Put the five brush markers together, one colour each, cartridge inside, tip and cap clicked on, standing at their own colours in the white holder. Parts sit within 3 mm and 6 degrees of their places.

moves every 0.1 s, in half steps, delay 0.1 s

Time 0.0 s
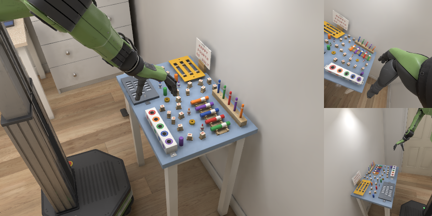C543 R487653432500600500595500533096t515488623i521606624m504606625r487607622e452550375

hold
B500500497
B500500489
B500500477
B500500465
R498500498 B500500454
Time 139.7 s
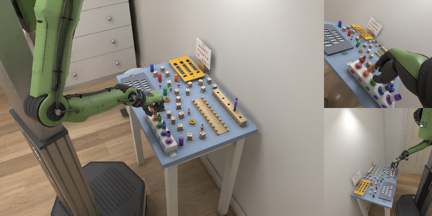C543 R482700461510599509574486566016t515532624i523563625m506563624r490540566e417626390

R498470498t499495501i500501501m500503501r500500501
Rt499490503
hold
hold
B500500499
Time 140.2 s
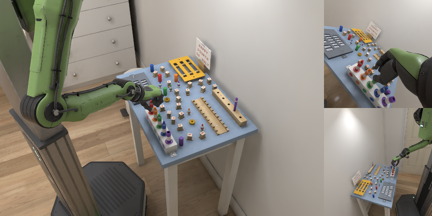C543 R482695461511599511572485568019t515530624i523564625m506564625r490540566e418623385

B502500489
B506500471
B510500455
B511500450
B508500460
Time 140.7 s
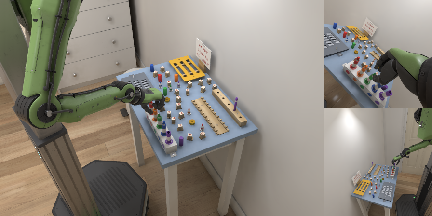C543 R484695456512599510577485562019t515530624i523564625m506565625r490540566e415623385

B504500478
hold
hold
hold
hold
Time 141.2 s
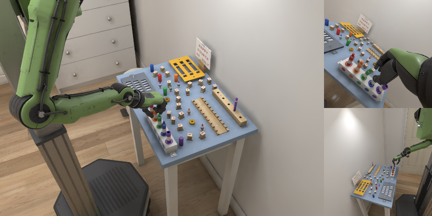C543 R485695451513599509581484557019t515530624i523564625m506565625r490540566e411623385

hold
hold
hold
R530502511500504500500
R565506523498510500500
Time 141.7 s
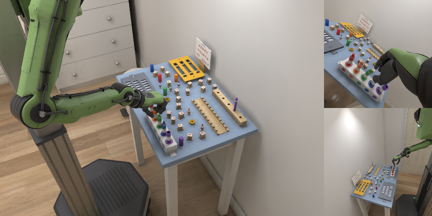C543 R485695452513599509581485557019t515530624i523564625m506565625r490540566e411623386

R595508534496514502500
R607510536496516502500
R613508539496516502500
R613506537496518504500
R613504537496518504500
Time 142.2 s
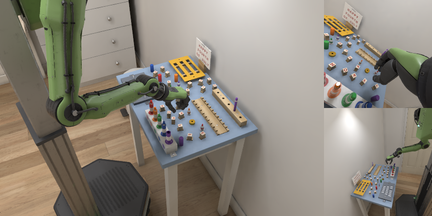C543 R510697461512599505587487547019t515530624i523564625m506565625r490540566e427635398

R615504537496516506500
R615504537496516506500
R615502535498516506500
R615500533498516508500
R615500533498516508500
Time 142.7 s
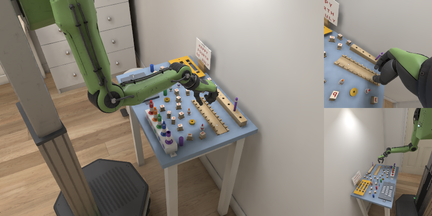C543 R538699471507600500594494533019t515530624i523564625m506565625r490540566e450641417

R615500533498514508500
R613500533500514508500
R605500528502512506500
R589504522502510502500
R552508510502504500500
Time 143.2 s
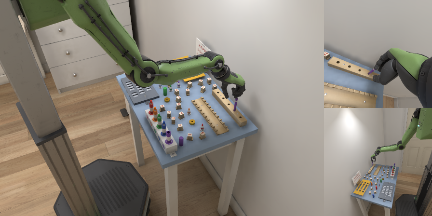C543 R566699480499600499598501522019t515530624i523564625m506565625r490540566e477634438

R518510501
R498508496
hold
hold
hold
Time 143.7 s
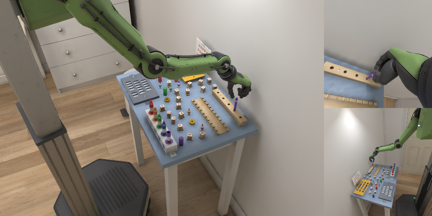C543 R570701481500600500598500521019t515530624i523564625m506565625r490540566e484630443

R500516500500498500500t500504500i500496500m500496500
R500528500t500505500i500495500m500495500
R500528500500498500500i500495500m500495500
R502518500t500504500i500494500m500495500
Rt500503500i500494500m500495500
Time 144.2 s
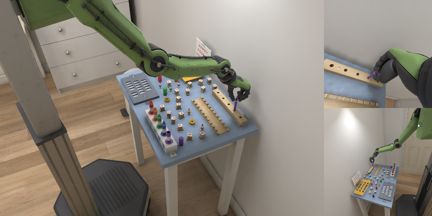C543 R570705481500600500598500522010t515534624i523559626m506559625r490540566e485629445

R500502500t500503500i500494500m500495500
Rt500504500i500495500m500495500
R498496500t500499500m500497500
R498482500t500504499i499497499m500499499r500500499
R500466500500502500500t500505498m500499498r500500497
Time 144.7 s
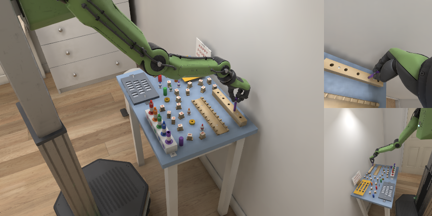C543 R570706481500600500598500522003t515535625i524552626m506554626r490540566e486628445

R500452500500504500500t501508498i500497498m500497498
R498446498500504500500i500497499r500500497
R484450491498502500500t501506499r500501498
R467458481496500500500r500501498
R435472463496498496500
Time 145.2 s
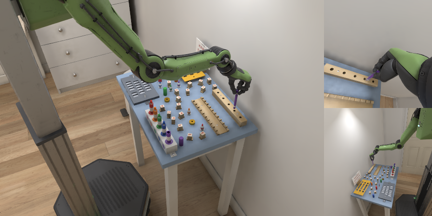C543 R568694479500600499598500520001t515537624i524552626m506555625r490541562e482632440

R412480450496494494500
R396488442498492490500
R394486442498490490500
R394486442500490490500
R396484442500490492500
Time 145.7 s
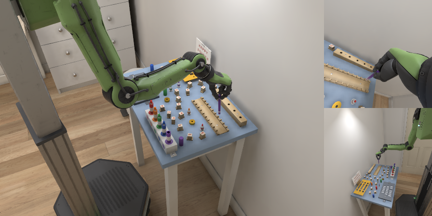C543 R546689465508600497596493526001t515537625i524552626m506555625r490541561e462639419

R396484442502488492500
R396484442502486494500
R396484444502484498500
R398482444500484502500
R398482444500482506500
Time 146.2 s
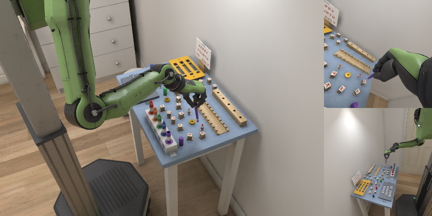C543 R520684450513599500592488537001t515537625i524552626m506555625r490541561e443631390

R400482446500482510500
R406482450498482512500
R418484459495484514500
R449496474498492510500
R480506489
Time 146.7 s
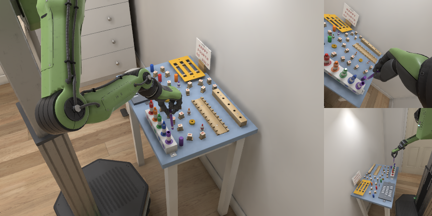C543 R498679437504600499587497550001t515537625i524552626m506555625r490541561e440608366

R496508498
R500506498498502500500
hold
hold
hold
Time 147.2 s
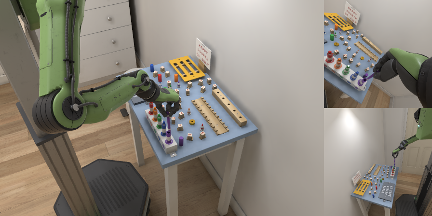C543 R497681436503600499587498549001t515537625i524552626m506555625r490541561e439607365

hold
R500506502502520506500
R502510504504536510500
R502508504504530508500
R502506502
R502506500
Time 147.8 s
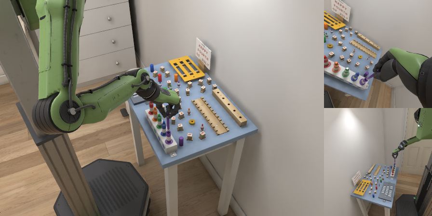C543 R497682437498600500594502534001t515537625i524552626m506555625r490541561e436612368

R502508500
R500512500
R498514502
R498510502
hold
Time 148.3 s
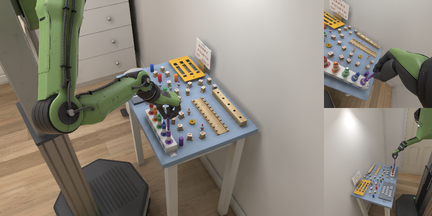C543 R497685437498600501594502533001t515537625i524551626m506554625r490541561e434614370

hold
R502500500
hold
hold
hold
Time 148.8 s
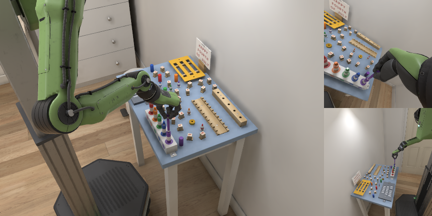C543 R497685437498600500594502533001t515537625i524551626m506554625r490541561e434614370

R500500500
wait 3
Rt501506498i499497499m500498500r500500499
R498504500t501503499i499499499m500499500
R498506498t500499500i500501500m500500499r500500501
R498508496t500498500i500502500m500502499r500500501
R500510496t500497500i500503500m500503500
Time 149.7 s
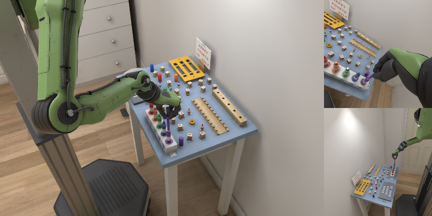C543 R497685437498600500594502533001t515537625i524552625m506555625r490541561e434614370

R500508500t500496500i500504500m500505501
R500504502t500492500i500512500m500509501r500500501
R500502502t500495500m500507500r500499503
Rr500499503
R500500500r500500503
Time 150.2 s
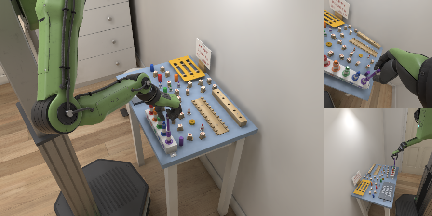C543 R497687437498600500594502533019t515529625i524563626m506563625r490541563e433615371

Rr500500502
hold
hold
hold
hold
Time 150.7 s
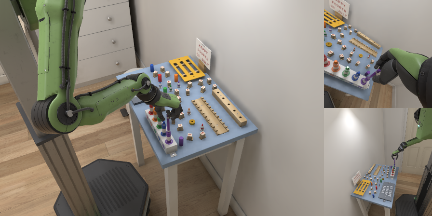C543 R497687437498600500594502533021t515529625i524565626m506565625r490540566e433615371

R500474500
R498450502500496498500
R488458506502470492500
R476482507507442486500
R470496509511430482500
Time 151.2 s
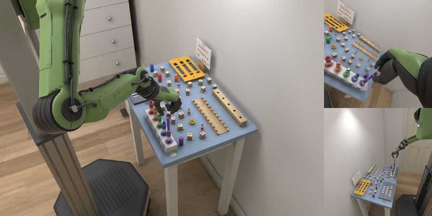C543 R495680438501600501589498546021t515529625i524565626m506565625r490540566e438609366

R472498509513434483500
R482498505508458488500
R492498504
hold
hold
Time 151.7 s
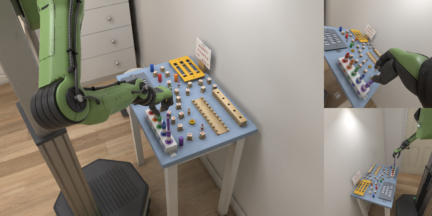C543 R491679439509599510565486575021t515529625i524565626m506565625r490540566e444597359

Ri497493500m498492500
Ri497484495m498485493
Ri498484495m499485493
Ri499485493m500486491
Ri499487493m501487490
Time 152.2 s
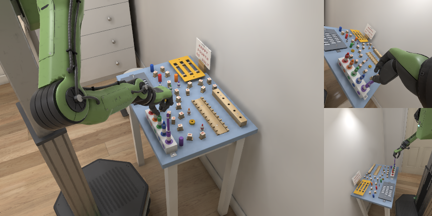C543 R491679439509599510565486575006t515529625i521550621m505549619r490540566e443597359

Ri499490494m501488490
Ri498494495m501489489
Ri499497496m500490488
Ri500497496m500492489
Ri500497496m500494491
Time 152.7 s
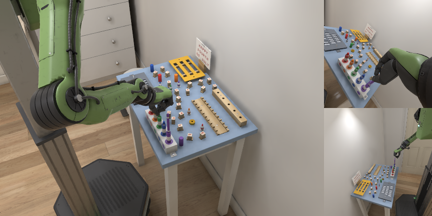C543 R491679439509599510565486575000t515528625i520537613m506532602r490540566e443597359

Ri500497496m500496492
Ri500497495m500497492
R500504500500502500500m500498493
R500522502500516500500i499498495m500499493
R502544508500530500500i499497495m500499494
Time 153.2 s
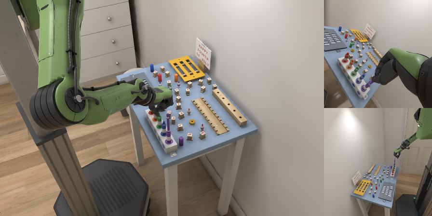C543 R491680439509599510566486574000t516527625i520535608m505529594r490540566e443598359

R500550510500530500500i499497495m500500494
R500546508500520500500i500497495m500500494
R502534504500510500500i500498495m500500494
R502526502500506500500i500498495m500500494
R500522498500504500500i500498495m500501495
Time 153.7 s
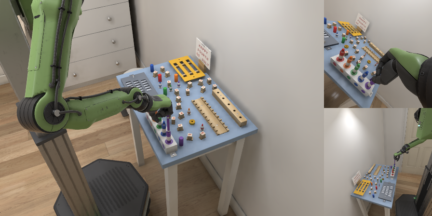C543 R491690441511599508579486560000t516527625i519532601m505529586r490540566e427613370

R496532492498504502500i500498495m500501495
R496554492498508502500i500498495m500501495
R496576492500510502500i500499495m500502495
R496590492500510502500i500499495m500502496
R494588494500510502500i500499495m500502496
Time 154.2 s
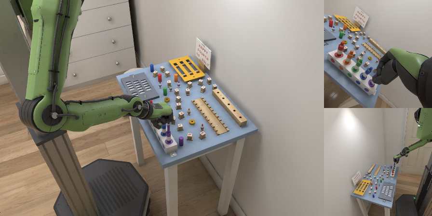C543 R492702441512599507582486556000t515527625i519532596m505532577r490540565e422620378

R490568494i500499494m500502496
R488544494498504504500i500499494m500502496
R488522494i500499494m500503496
Ri500499494m500503496r500500502
Ri500499494
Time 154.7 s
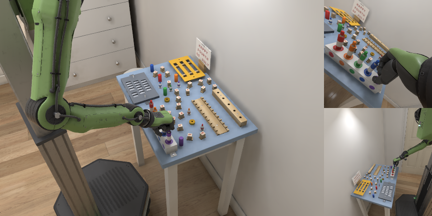C543 R493711442513599506583485553000t515528625i519531589m505535571r490540563e420627386

Ri500500495
Ri500500495
Ri500501495
R479516487t500497500i500503512m500499517r500500503
R480498491502502506500i503528541m501523552
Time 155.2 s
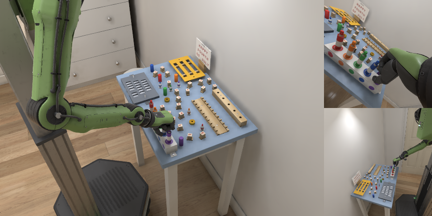C543 R493711442513599506583485554000t515528625i519532581m505537569r490540562e421627386

R484474493504502506500i503530540m501528550r500500504
R488444498i503528523m501525531r500500504
R496424504504498502500i503520508m501517510
R516436503502500502500i502511503
R544456504500504498500i501505502
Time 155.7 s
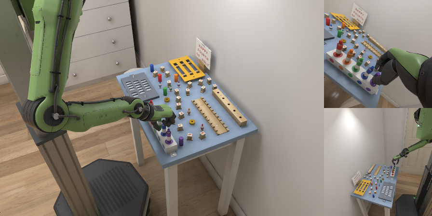C543 R492701442510599508584487553026t515525625i523567625m506565624r490540567e421622380

R578466505496508496500r500500499
R596468506494512496500i500499500
R604466510494516496500
R604466510494518494500
R604466510494520494500
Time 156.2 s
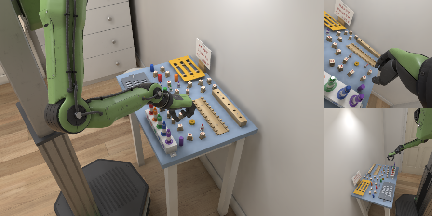C543 R513692443514599503588486545029t515525625i524569626m506569625r490540566e435623379

R604464508494520494500
R606464506494522494500
R606462504494522496500
R606460504494522496500
R604458504494520496500
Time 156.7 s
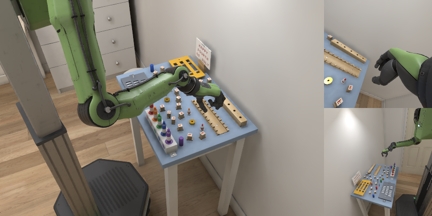C543 R540683445518598496594484529029t515525625i524569626m506569625r490540566e452629389

R604458502494520498500
R600458502496520498500
R590462502498518500500
R572468499498514500500
R544478498500508500500
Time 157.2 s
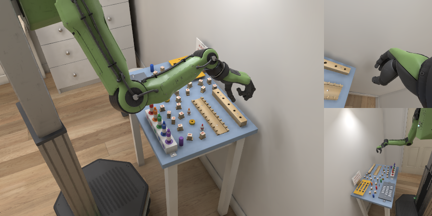C543 R562674447518598489598483514029t515525625i524569626m506569625r490540566e470631403

hold
hold
hold
R500500498500500500500
hold
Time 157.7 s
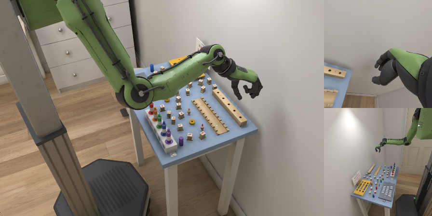C543 R568671446518598488598483510029t515525625i524569626m506569625r490540566e475630406

R500500500 B500500498
B500500492
B500500483
B500500474
B500500465
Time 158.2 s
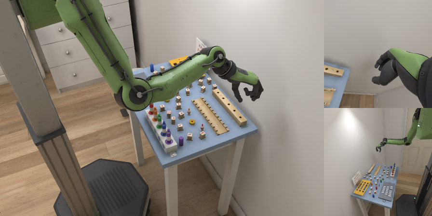C543 R567671442518598488598483507029t515525625i524569626m506569625r490540566e473630405

R500500498 B500500457
R498500498 B500500449
R498500498 B500500442
B500500435
R500500498500500500500 B500500429
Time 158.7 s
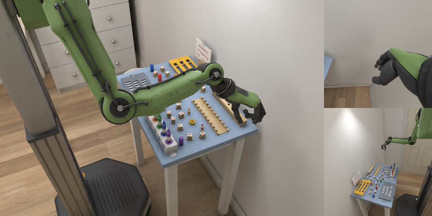C543 R562671412515598485598483490029t515525625i524569626m506569625r490540566e464630393

B500500424
B500500420
B500500417
R498498500 B500500415
B500500413
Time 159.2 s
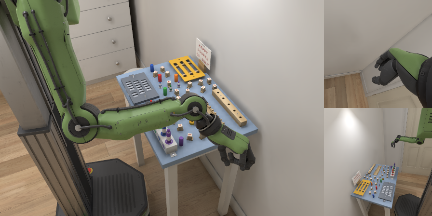C543 R542671369511598481591483463029t515525625i524569626m506569625r490540566e443630378

B500500412
B500500412
B500500414
B501500416
B501500419
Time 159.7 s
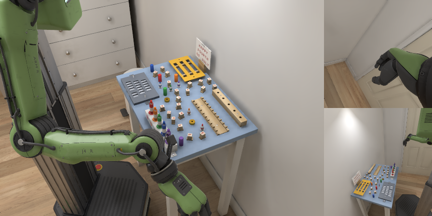C543 R507671329504598479576483437029t515525625i524569626m506569625r490540566e416630368

B500500423
B500500428
B500500434
B500500441
R502500500 B500500449
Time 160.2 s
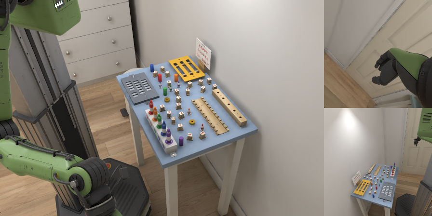C543 R470671306499598478557483420029t515525625i524569626m506569625r490540566e391630366

B500500457
B500500464
R502498500 B500500473
R502498502 B500500482
B500500491
